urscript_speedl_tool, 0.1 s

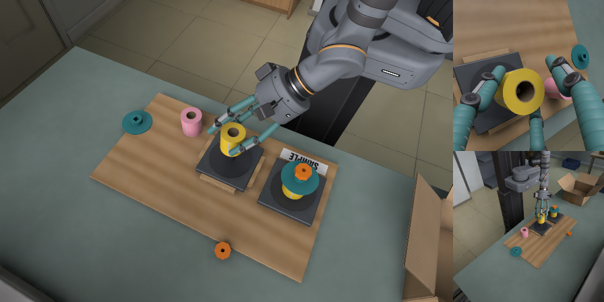R 16 550 381, -65 76 -6, -76 -65 -6, 67. Camera 687, 3 85 52, 100 -3 0

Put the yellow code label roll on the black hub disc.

speedl(in_tool([-0.002, -0.071, 0.084, 0.00, 0.00, 0.00]), a=5)
rq_move(200)
